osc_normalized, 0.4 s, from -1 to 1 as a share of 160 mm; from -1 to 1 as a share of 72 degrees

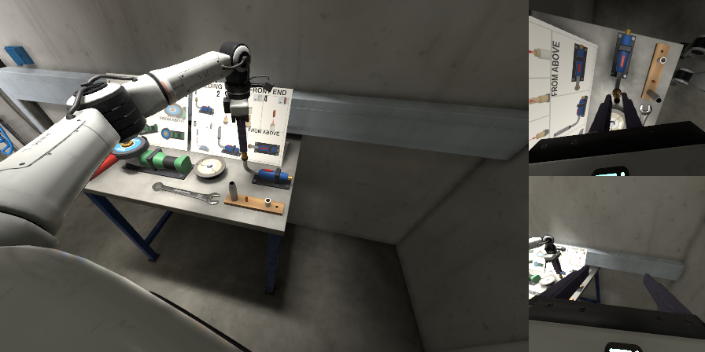R 405 -245 468, 88 37 -29, 37 -93 -9, 128. L 599 324 149, 0 0 -100, -86 -51 0, 23. Base. Head 25 43. Camera 145 35 511, 66 31 -69, 42 -91 0

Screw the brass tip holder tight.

[0.000, 0.000, 0.000, 0.000, 0.000, 0.000, -1.00, -0.001, -0.001, -0.012, 0.002, -0.004, 0.706, 0.63, 0.000, 0.000, 0.000, 0.000, 0.000]
